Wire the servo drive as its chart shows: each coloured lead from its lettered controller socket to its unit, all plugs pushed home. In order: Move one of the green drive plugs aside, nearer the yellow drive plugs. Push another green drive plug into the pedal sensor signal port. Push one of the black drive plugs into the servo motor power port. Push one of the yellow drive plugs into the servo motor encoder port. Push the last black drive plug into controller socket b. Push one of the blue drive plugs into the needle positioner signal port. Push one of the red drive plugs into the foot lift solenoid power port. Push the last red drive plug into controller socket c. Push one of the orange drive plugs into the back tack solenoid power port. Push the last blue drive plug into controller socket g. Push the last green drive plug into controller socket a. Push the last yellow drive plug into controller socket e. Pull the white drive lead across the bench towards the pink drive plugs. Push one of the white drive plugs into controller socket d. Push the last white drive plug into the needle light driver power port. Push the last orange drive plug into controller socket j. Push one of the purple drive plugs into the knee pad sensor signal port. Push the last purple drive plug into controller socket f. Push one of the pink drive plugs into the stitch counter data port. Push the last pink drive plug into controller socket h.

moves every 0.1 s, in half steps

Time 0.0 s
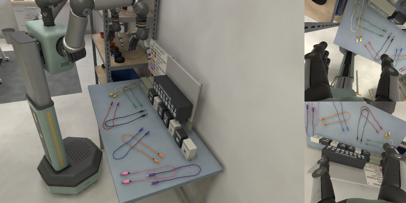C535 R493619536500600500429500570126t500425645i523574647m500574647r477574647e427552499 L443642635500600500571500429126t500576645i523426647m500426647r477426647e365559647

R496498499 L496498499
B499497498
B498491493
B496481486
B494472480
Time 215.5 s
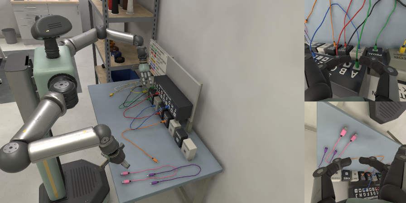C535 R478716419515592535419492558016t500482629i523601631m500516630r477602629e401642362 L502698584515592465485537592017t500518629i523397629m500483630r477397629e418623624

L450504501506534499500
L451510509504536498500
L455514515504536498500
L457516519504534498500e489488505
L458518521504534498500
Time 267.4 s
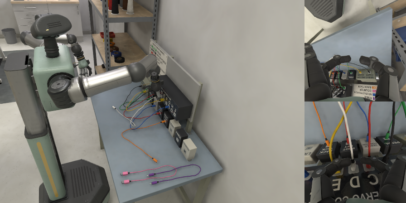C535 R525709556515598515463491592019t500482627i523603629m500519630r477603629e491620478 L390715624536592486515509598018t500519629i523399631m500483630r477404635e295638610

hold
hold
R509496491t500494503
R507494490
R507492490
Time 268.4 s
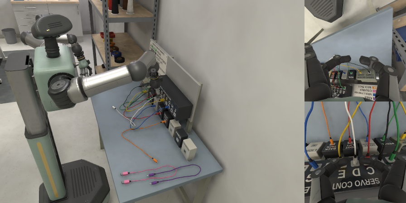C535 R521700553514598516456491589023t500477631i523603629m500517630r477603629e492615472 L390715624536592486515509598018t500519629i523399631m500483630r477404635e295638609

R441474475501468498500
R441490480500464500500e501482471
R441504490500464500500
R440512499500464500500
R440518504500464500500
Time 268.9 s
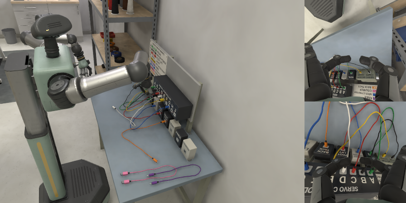C535 R506699550509597520431492572019t500481629i523603629m500517630r477603629e492612464 L390715624536592486515509598018t500519629i523399631m500483630r477404635e295638610

R443522508500464500500
R445524512501464498500
R445526515501464498500
R447528516500464500500
R447528516500464500500
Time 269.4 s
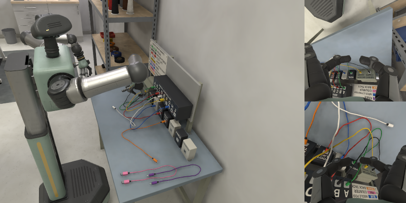C535 R490707555502597522409492541019t500481629i523603629m500517630r477603629e493614467 L390715624536592486515509598018t500519629i523399631m500483630r477404635e295638610

R447528516503464500500
R447528516503464500500e496508526
R448528514500464500500
R447528516500464500500
R448528517503464500500
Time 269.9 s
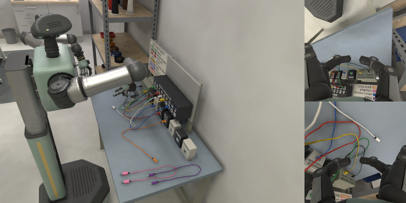C535 R475716560494597523401493507019t500481629i523603629m500517630r477603629e492617475 L390715624536592486515509598018t500519629i523399631m500483630r477404635e295638610

R448528517503464500500
R450528516500464500500
R447528516500464500500
R448530517503464500500
R452532515503464500500
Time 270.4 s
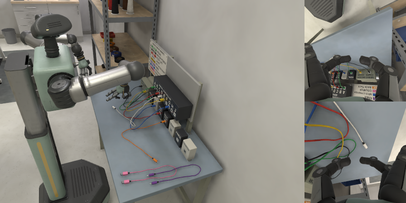C535 R461724565487597520404493472019t500481629i523603629m500517630r477603629e489622484 L390715624536592486515509598018t500519629i523399631m500483630r477404635e295638610

R456536513502464501500
R459542513502464501500e480514542
R463546513501464498500e479518544
R470548511501464498500e482528539
R479552505502466501500e483528534
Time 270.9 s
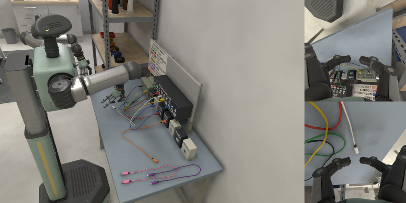C535 R451737569480597515419493441019t500481629i523603629m500517630r477603629e484628495 L390715624536592486515509598018t500519629i523399631m500483630r477404635e295639610

R487554501502470501500e485530528
R494548498503480500500
R498536496501490498500
R500516497500496500500
R498504499
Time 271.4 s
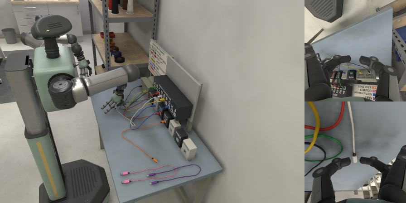C535 R450747569478597513428493431019t500481629i523603629m500517630r477603629e482634499 L390715624536592486515509598018t500519629i523399631m500483630r477404635e295639610

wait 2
Rt500501500m500499501
R500502497t500501499i500499501m500497499r500499501
R497506498t500499500m500500501r500501500
R497508498t500500499m500499500
R497506498t500504498i500498502m500494497r500497502
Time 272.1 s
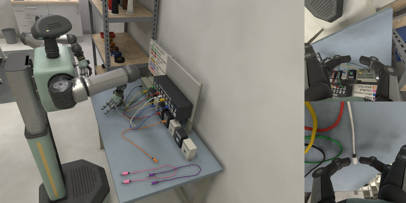C535 R450749569478597513428493431018t500481629i523602629m500516631r477603629e482635500 L390715624536592486515509598018t500519629i523399631m500483630r477404635e295639610

R497506498t500502500i500500499m500499500r500499501
R497508498r500502498
R498508496m500503502r500504496
R498508496i500504496r500503498
R500508497i500504496m500501500r500503498
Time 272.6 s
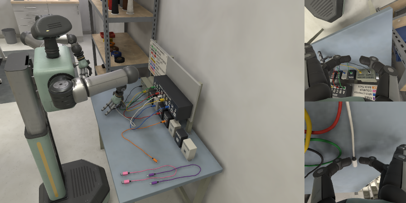C535 R450751569478597513428493431015t500483629i523599632m500516631r477601630e482637500 L390715624536592486515509598018t500519629i523399631m500483630r477404635e295639610

R498508499i500504496r500502498
R498506499
R497508498
R500508497r500502498
R500508497i500504496
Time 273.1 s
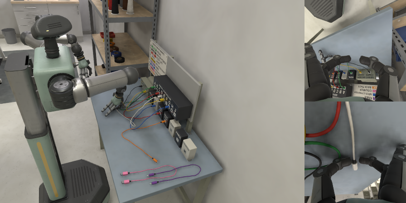C535 R450754569478597513428493431015t500483629i523599633m500516631r477601631e481639501 L390715624536592486515509598018t500519629i523399631m500483630r477404635e295639610

R500508497
R500498497t500499501
R498496496i500503498
Ri500504496
Rt500499501
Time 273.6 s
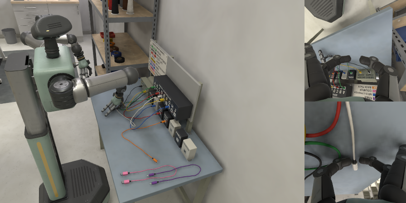C535 R450753569478597513428493431015t500483629i523601631m500516631r477601630e481639501 L390715624536592486515509598018t500519629i523399631m500483630r477404635e295639610

hold
hold
Rt500501500m500498500r500501499
Rt500505500m500495500
hold
R498500496t500505500m500495500r500502498
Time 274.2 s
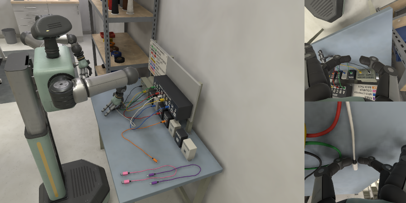C535 R450753569478597513428493431010t500485629i523602629m500512631r477601631e481639501 L390715624536592486515509598018t500519629i523399631m500483630r477404635e295639610

Rt500504500m500495500
Rt500504500m500495500
Rt500504500m500495500
Rt500502498i500500501m500496498
Rt500507495i500497503m500488492r500499500
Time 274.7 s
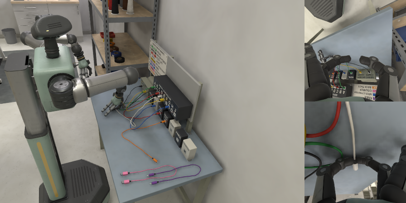C535 R450753569478597513428493431002t500488630i523603629m500508631r477600631e481639501 L390715624536592486515509598018t500519629i523399631m500483630r477404635e295639610

Rt500512491i500494505m500481486r500497503
Rt500511493i500494505m500484489r500494505
Rt500506496i500494505m500490494r500494505
Rt500506497i500494505r500494505
Ri500494505
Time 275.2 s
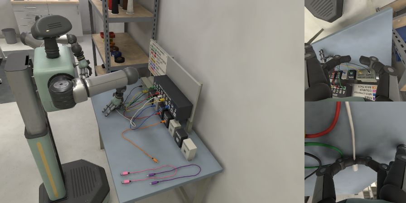C535 R450754569478597513428493431000t500489628i523597634m500506630r477593637e481639501 L390715624536592486515509598018t500519629i523399631m500483630r477404635e295639610

Rt500508496i500493505m500488493r500497502
R498496499t500510494m500485490
R498476499t500511493m500483488
R501452498500502500500t500512492i500493504m500481487r500501499
R505428489499508502500t500509495i500493504m500486491r500501499
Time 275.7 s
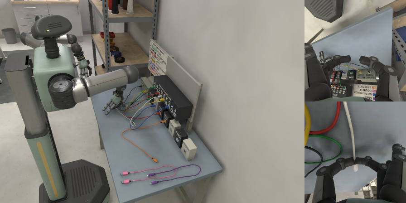C535 R450748569478597512428492431000t500489629i523590639m500506630r477587641e482635500 L390715624536592486515509598018t500519629i523399631m500483630r477404635e295639610

R508416479499516502500t500506496i500493504m500490494r500501499
R516420460496524502500t500507496i500493504m500489493
R525432444495532504500t500508495i500494503m500487492
R532452432497534505500t500510494m500485490r500505497e531470426
R536468422497534505500t500511493i500497501m500483488e532476414
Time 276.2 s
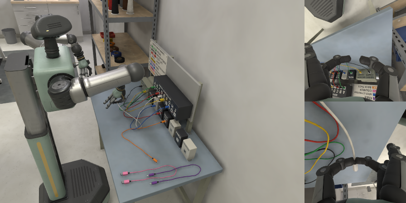C535 R455729557479597515413489451000t500489629i523580644m500506630r477584643e490624483 L390715624536592486515509598018t500519629i523399631m500483630r477404635e295639610

R537480418495534507500t500510494i500497501m500484489e528488412
R538486416495534507500t500507497i500497501m500489494r500502499
R538488416497534505500t500506497m500490494
R538488416497534505500
R539488418498534506500t500507496
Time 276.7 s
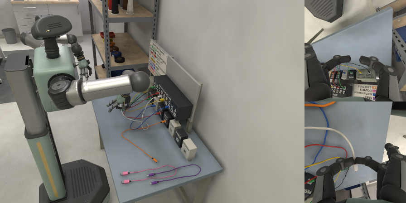C535 R466725535480596519403483483000t500489629i523577645m500507631r477588641e496622456 L390715624536592486515509598018t500519629i523399631m500483630r477404635e295639610

R541490419498534506500e502498398
R545494417498534506500e494498402
R547496421498534506500e489502401
R552498424500534507500e483508407
R556502425500534507500e478510413
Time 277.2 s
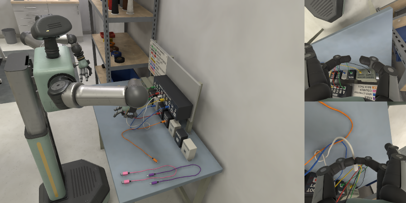C535 R478724514481595525404477515000t500489629i523577645m500507631r477588641e494623428 L390715624536592486515509598018t500519629i523399631m500483630r477404635e295639610

R560506430500534507500
R562510434501534506500
R564514435501534506500
R564514438501534506500
R567516440501536506500
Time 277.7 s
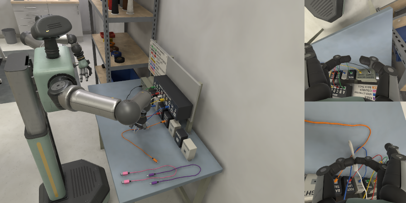C535 R496727496484593532415471544000t500489629i523577645m500507631r477588641e487628408 L390715624536592486515509598018t500519629i523399631m500483630r477404635e295639610

R570518444502536504500e479514460
R573522454502534504500e487514476
R578526467502534504500e497518493
R578532487502534504500e510516510
R577534509505534503500e519518528
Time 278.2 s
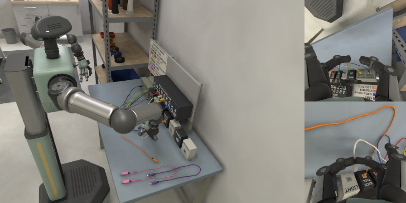C535 R517734486491592538436466569000t500489629i523577645m500507631r477588641e485633403 L390715624536592487515509599018t500519629i523399631m500483630r477404635e295639610

R573536528505534503500i500501500m500488493r500501499
R566538542505534503500t500509494m500486491
R554532558506536502500t500510493m500484489
R541528564504532501500t500511493m500482488r500497501
R526518560503520500500t500513492m500481486r500496502
